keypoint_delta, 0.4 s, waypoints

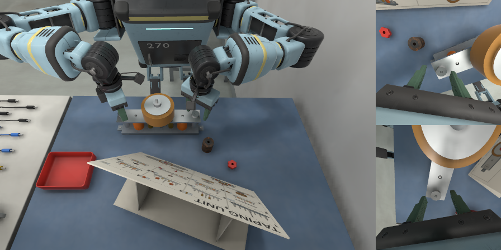R -210 527 392, -1 100 0, 46 0 -89, 58. L 53 531 394, 0 100 0, -82 0 57, 58. Base. Camera 652, 3 84 54, 100 -4 0

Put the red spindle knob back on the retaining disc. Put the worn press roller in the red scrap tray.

R583486455449499458531499501 L559505431486501450513501553 B500500500
